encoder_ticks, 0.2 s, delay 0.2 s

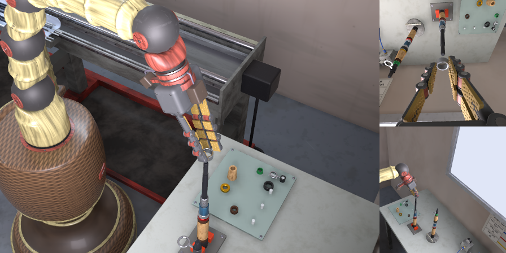R joints 30 11 7 66 4 73 -10, 622 -319 427, 37 -14 -92, 35 94 -1, 25. Torso joints 17. Camera 707 -914 1166, -13 65 -75, 98 20 0
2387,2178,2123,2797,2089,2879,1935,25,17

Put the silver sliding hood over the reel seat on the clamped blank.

2386,2141,2175,2885,2089,2777,1929,18,17
